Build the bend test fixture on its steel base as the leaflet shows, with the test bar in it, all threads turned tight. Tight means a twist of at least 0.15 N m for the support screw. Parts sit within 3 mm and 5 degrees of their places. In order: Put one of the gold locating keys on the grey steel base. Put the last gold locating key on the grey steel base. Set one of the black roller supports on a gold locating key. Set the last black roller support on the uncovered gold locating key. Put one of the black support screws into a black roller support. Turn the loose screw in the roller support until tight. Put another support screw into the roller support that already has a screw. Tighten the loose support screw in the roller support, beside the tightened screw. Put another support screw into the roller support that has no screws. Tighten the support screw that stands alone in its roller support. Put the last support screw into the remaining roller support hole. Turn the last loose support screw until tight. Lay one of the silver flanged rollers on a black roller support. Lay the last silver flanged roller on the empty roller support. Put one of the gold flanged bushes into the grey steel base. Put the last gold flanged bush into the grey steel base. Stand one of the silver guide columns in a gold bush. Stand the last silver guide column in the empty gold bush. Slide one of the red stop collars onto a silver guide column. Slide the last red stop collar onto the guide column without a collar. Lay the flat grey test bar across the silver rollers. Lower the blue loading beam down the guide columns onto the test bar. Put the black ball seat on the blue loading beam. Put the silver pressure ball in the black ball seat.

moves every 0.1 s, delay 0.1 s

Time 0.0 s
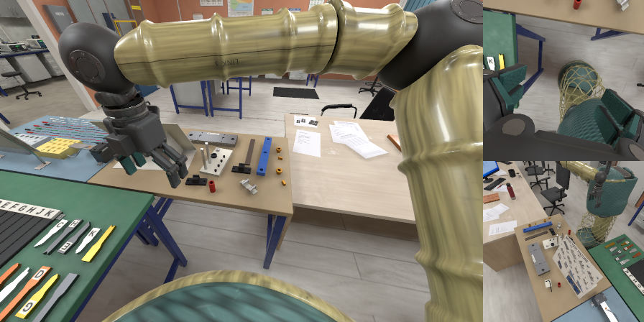C541 R452572320499600500595501468112e572513327

hold
B501500503
B503500511
B506500522
B509500534
R499500501 B511500544
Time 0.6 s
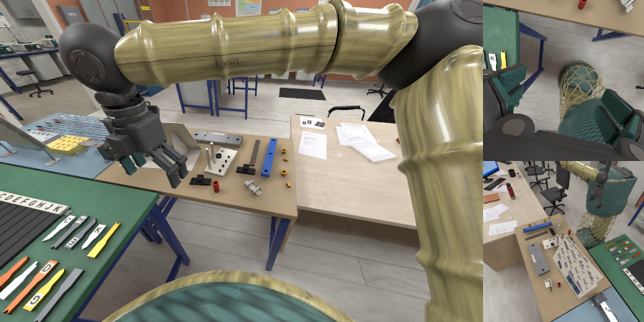C541 R452572320499600500595501468112e572513327

R499500500 B513501553
B516501560
B518501567
R499500501 B519501572
B520501576
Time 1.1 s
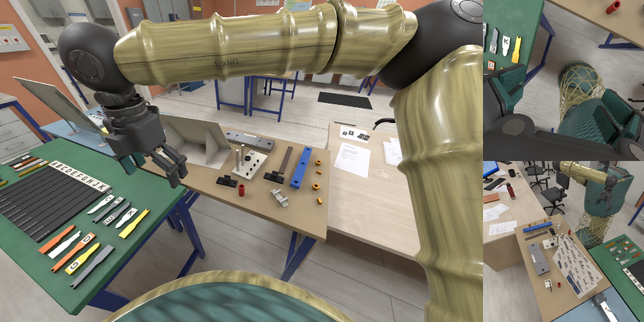C541 R452572319499600500595501467112e572513326

B520502578
B520502578
B520502574
R500500499 B519501571
B518501566
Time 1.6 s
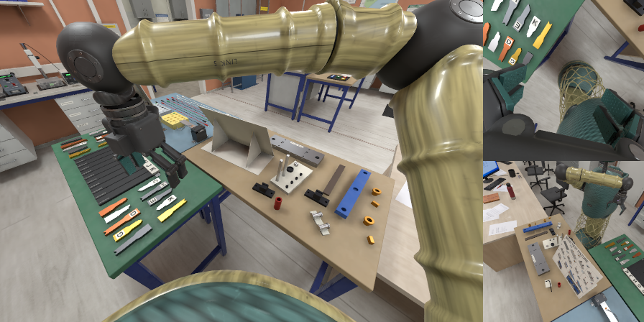C541 R452572319500600500595500468112e572512326

B516501562
R500500500 B514501553
B512501544
B509501533
B506501523
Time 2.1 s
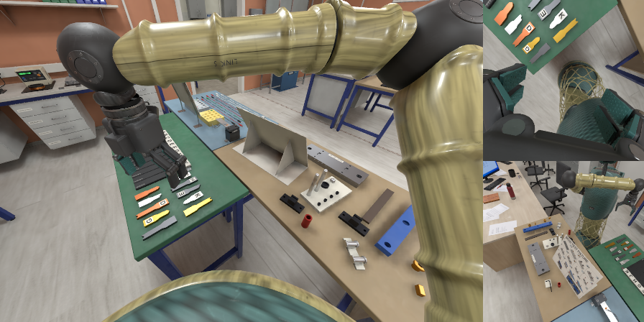C541 R452572319500600500595500468112e573512325

B503500512
R501500500
hold
hold
hold
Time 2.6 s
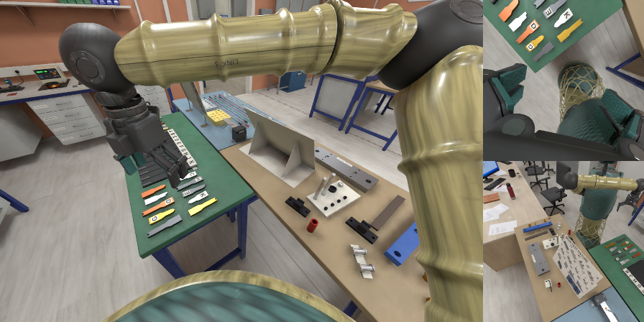C541 R452572320499600500595501468112e572513327

hold
hold
R515503500500500500460
R532507500500501500460
R547511501500502500460
R555513501500502500460
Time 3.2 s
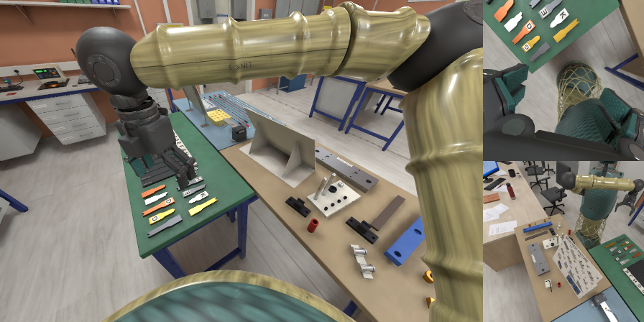C541 R462574320499600500594501467089e585515325

R558515501500501500460
R558515501500501500500
R559515500499502499500
R559515500
R558516501500501499500
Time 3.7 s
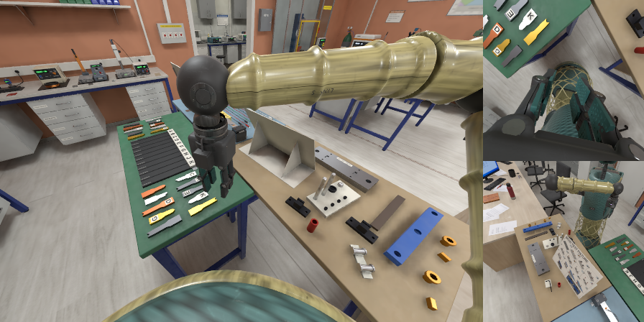C541 R494583320499600500593501464036e617524316

R558516501500502499500
R558516501e554525471
R557517501500501499500
R557518502500502499500
R558518501
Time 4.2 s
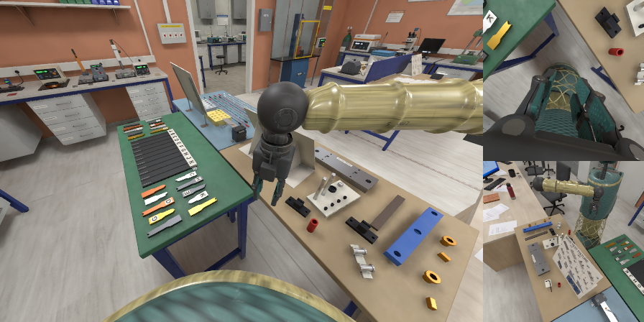C541 R526592321499600501592501461036e647537298

R558518500499501499500
R557518501500502500500e543530453
R557518502e538531452
R557519502500501499500
R556519501500502499500
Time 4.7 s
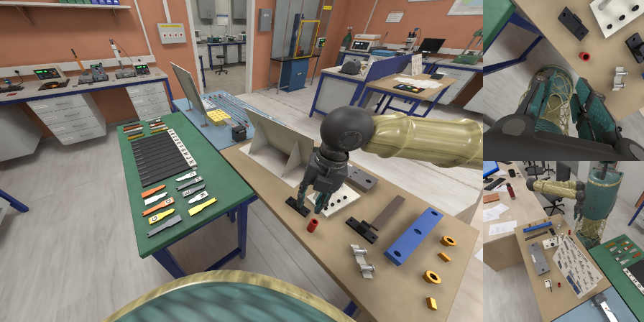C541 R558603321499600500591501458036e671553271

R556520501
R557520499500501499500e523525446
R556520496500502499500e520525445
R556521491e516523442
R554521486500501499500e513521440
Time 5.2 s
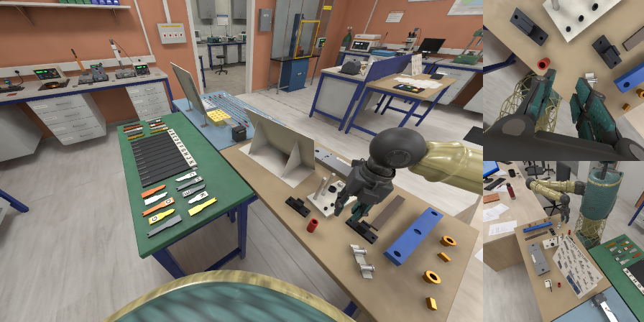C541 R589614319499600500589501455036e683566240

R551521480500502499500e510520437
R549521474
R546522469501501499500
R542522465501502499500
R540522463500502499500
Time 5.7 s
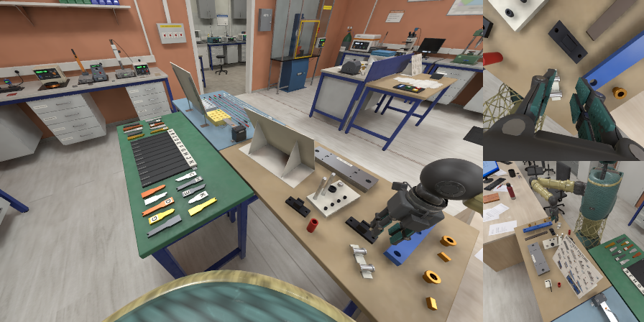C541 R617627305499600501588501453036e685577203

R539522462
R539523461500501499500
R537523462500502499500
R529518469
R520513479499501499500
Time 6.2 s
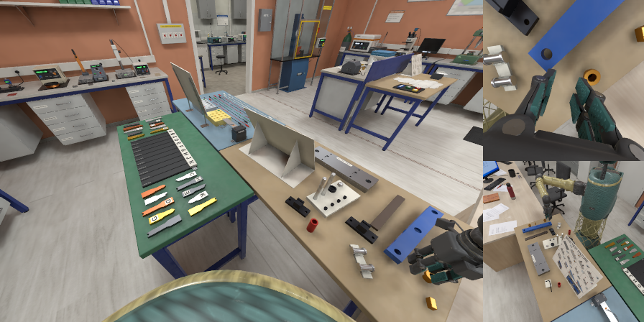C541 R636638286499600501587501450036e678584174

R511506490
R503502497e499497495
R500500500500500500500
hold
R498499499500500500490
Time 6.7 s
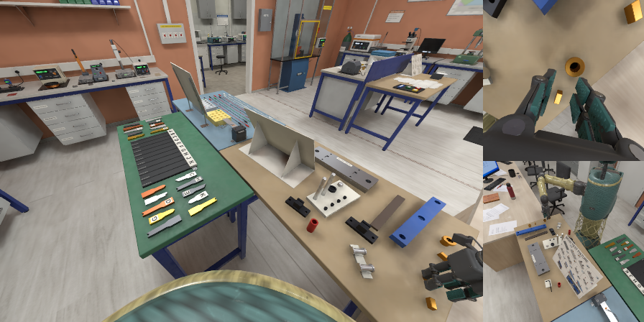C541 R642642280500600500586500450036e675585164

R494502492
R490505484500501500500
R488508480
R489512482500501500500
R494516490
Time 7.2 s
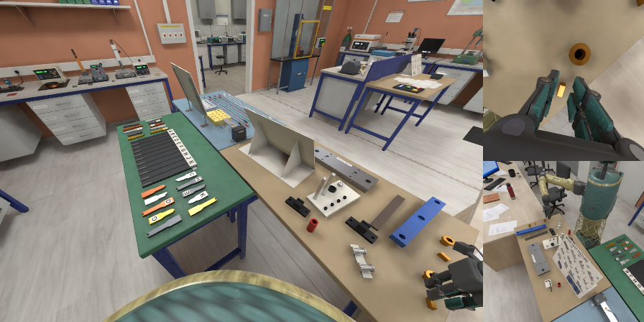C541 R638645273500600500586500449026e671586157

R498517497
R499511500
R499503500
hold
hold
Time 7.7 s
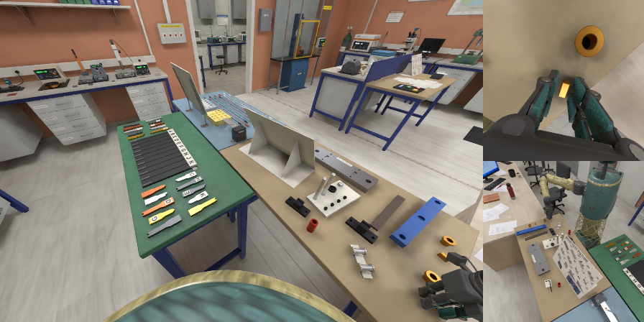C541 R637651271500600500586500448026e671586156

hold
hold
hold
R499499501
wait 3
R499500500500500500474
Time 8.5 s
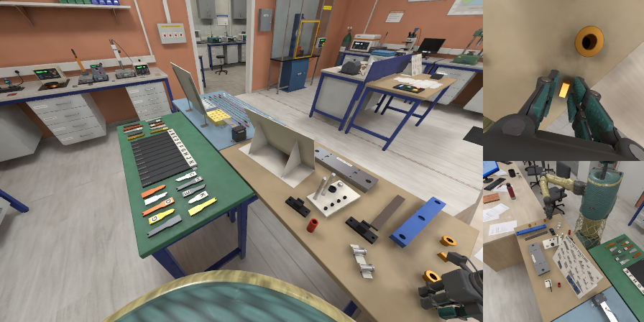C541 R637651272500600500586500448026e671586157

hold
hold
R500499500
hold
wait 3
R500486506
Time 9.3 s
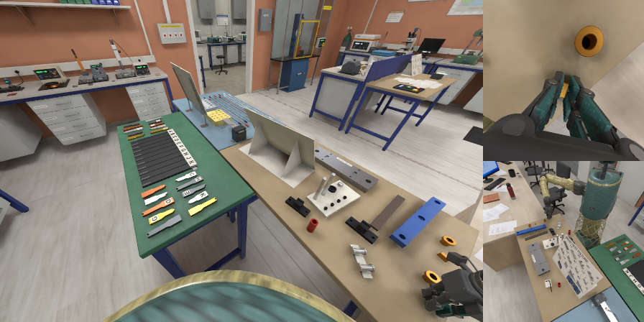C541 R637651272500600500586500448011e671586156

R500473513500501500500
R501467528499503500500
R503468542499505500500
R504474553499505500500
R504484557500505499500
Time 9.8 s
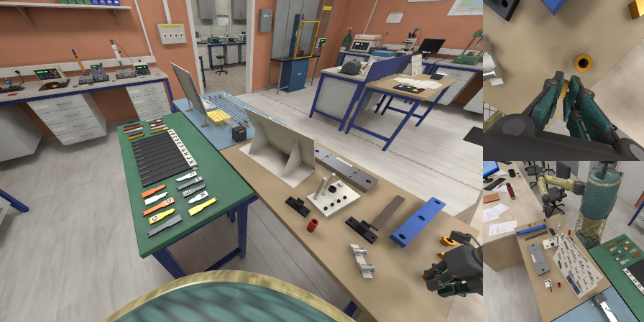C541 R638638283499600500583500445011e677584170

R503492560501506499500
R503498560501506500500
R504500560501506500500e509494559
R504501560501506499500
R504503560501506499500
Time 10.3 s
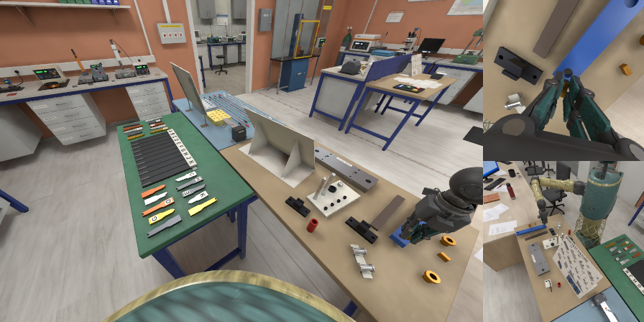C541 R640634318499600499576500435011e686577211

R504503560501506499500
R504503560501506499500
R504504560501506499500
R504504560501507500500e492501553
R504504560501507500500
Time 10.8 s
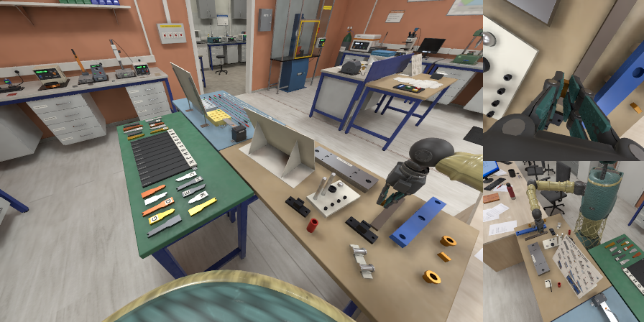C541 R643635348500600499569499428011e684574237

R504505560502506499500
R504503560502506499500
R504503559501506499500
R504505556501505499500e480504550
R503508546501504499500
